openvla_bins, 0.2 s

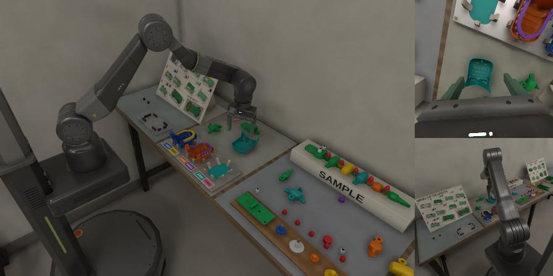R 141 -31 1216, 1 80 61, -89 -27 36, 91. Base. Camera 815, -1 -80 -61

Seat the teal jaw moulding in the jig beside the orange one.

137 131 133 128 156 148 210 128 128 128
